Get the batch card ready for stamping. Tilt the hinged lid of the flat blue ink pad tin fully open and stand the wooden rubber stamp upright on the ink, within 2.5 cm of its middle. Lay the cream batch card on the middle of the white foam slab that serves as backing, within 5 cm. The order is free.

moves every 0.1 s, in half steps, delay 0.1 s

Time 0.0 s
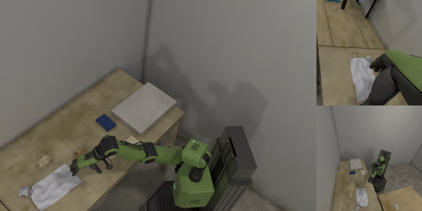C550 R458820411500600500401500489096t515488623i521606624m504606625r487607622e527823442

hold
Rt507504501i500503499m500501500
Rt537527501i501509496m500509499r500504499
Rt558557487i503525486m500522495r499513495
Rt549581466i505530479m500538483r497528485
Rt509586453i504527478m500535479r496530480
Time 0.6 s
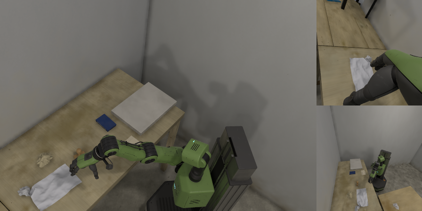C550 R458820411500600500401500489088t554513623i522616620m504617624r487612620e527823442

Rt485560464r496521484
Ri501505495
Rt488510494i501502497m501500500r499502498
Rt495497506i502494505m501470520r501488510
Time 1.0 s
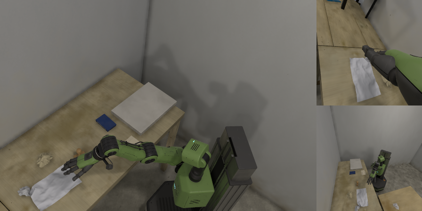C550 R458820411500600500401500489031t563599577i526639602m504652604r483642600e527823442

Rt491489514i502484512m501415515r503444521
Rt484482517i503482513m501395472r506404495
Rt478484511i502481510m501426443r507413453
Rt484489505i501489504r501456440
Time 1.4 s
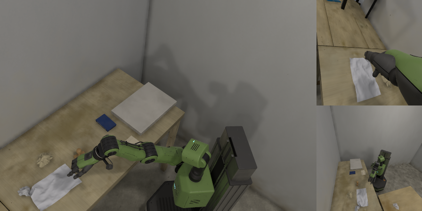C550 R458820411500600500401500489000t550591590i528621617m505565616r489582620e527823442

Rt492494501i500494501r500491465
Rt496498500i500497500m500500493r501501488
Rt499497501i500501499m500501495r501501496
R500498500
